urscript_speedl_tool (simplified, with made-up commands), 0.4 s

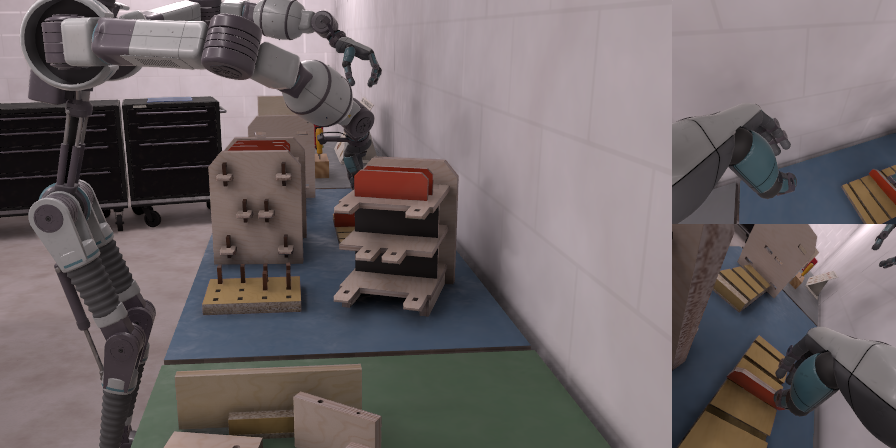R 66 433 1952, 21 98 0, -5 1 100, 18, tips 21 39 153, 34 77 154, 9 77 155. L 85 150 2380, 3 88 -47, -100 1 -5, 42, tips 21 -27 153, 34 -89 154, 9 -89 154. Base. Camera 565, 0 26 96, 100 1 0

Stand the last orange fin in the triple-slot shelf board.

right: speedl(in_tool([0.008, 0.006, 0.036, -0.02, 0.01, -0.01]), a=5)
right: rq_move(214)
right: set_thumb([0.000, 0.000, 0.000])
right: set_index([0.000, 0.000, 0.000])
right: set_middle([0.000, 0.000, 0.000])
left: speedl(in_tool([0.000, 0.000, 0.000, 0.00, 0.00, 0.00]), a=5)
left: rq_move(165)
left: set_thumb([0.000, 0.000, 0.000])
left: set_index([0.000, 0.000, 0.000])
left: set_middle([0.000, 0.000, 0.000])
set_base([0.000, 0.000, 0.000])
